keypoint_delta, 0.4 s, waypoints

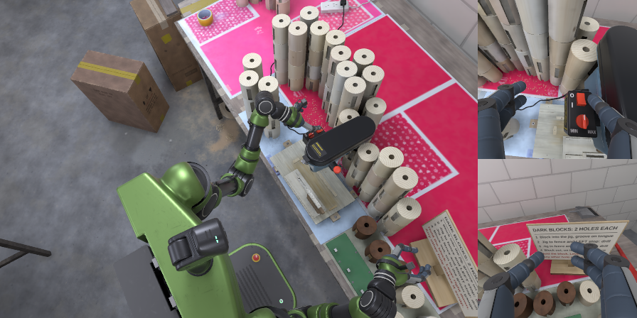R 413 1176 146, 85 43 30, 34 0 -94, 39, tips 0 -28 146, 12 28 147, -12 28 147. L 130 1240 713, 61 71 35, 50 -1 -87, 92, tips 0 55 146, 12 -54 147, -12 -54 147. Base. Camera 2319, -12 91 40, 99 13 0

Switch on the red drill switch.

R500500500498500504501500496t500500500i500500500m500500500 L504530501497500504501499497t500500500i500500500m500500500 B500500500
